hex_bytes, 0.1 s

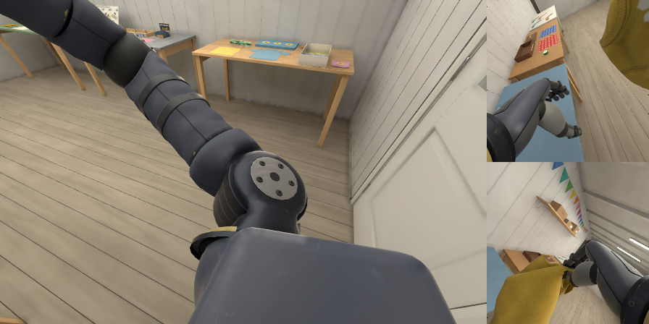R -522 -52 115, -68 71 -17, -69 -70 -18, 0, tips 14 39 125, 23 53 127, 3 53 128, -13 47 122, -28 49 109. L -540 231 -92, 6 97 23, 98 -2 -21, 75, tips 15 -2 125, 21 -92 125, 4 -92 126, -12 -92 122, -27 -90 109. Base. Head -80 45. Camera 508, 0 71 71, 100 0 0

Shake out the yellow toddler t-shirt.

800800800800800800FFF80080080080080080080080080080080080080080080080080080080080080038780080080080080080080080080080080080080080080080080077D800800
